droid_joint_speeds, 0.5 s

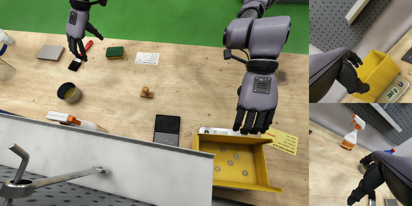R joints 22 -11 94 -11 -80 -1, 589 -202 203, 0 0 -100, 100 0 0, 96, tips 15 -12 123, 26 105 124, 5 106 125, -16 106 122, -40 102 103. L joints 14 10 96 -11 -57 13, 598 393 212, 27 24 -93, -93 -18 -32, 60, tips 15 -9 124, 24 -83 125, 5 -84 125, -14 -83 122, -36 -85 110. Torso joints 665. Base. Camera 809 278 647, -28 -27 -92, -51 85 -9

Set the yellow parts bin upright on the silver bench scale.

[0.00, 0.00, 0.00, 0.00, 0.00, 0.00, 0.00, 0.000, 0.000, 0.000, 0.000, 0.000, 0.000, 0.000, 0.000, 0.000, 0.000, 0.000, 0.000, 0.000, 0.000, 0.000, -0.20, -0.10, 0.42, -0.08, -0.22, -0.05, 0.37, 0.000, 0.000, 0.000, 0.000, 0.000, 0.000, 0.000, 0.000, 0.000, 0.000, 0.000, 0.000, 0.000, 0.000, 0.000, 0.000, 0.000, 0.000, 0.000]
